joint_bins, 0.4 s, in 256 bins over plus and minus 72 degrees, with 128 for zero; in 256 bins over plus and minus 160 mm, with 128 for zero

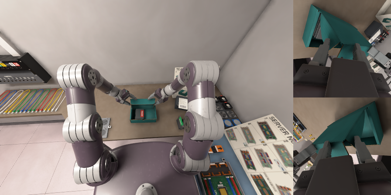R joints 5 25 19 107 63 41 -34, 458 -93 1037, 15 57 -81, -35 -73 -59, 59. L joints 1 38 -1 113 60 43 -34, 467 67 1037, 8 -59 -81, 27 -77 58, 58. Torso joints 780. Base. Head -5 52. Camera 18 -7 1649, 61 -5 -79, -9 -100 0

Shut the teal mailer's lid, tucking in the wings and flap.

132 125 139 132 141 131 97 158 132 127 135 134 142 130 96 157 128 128 128 128 128 128
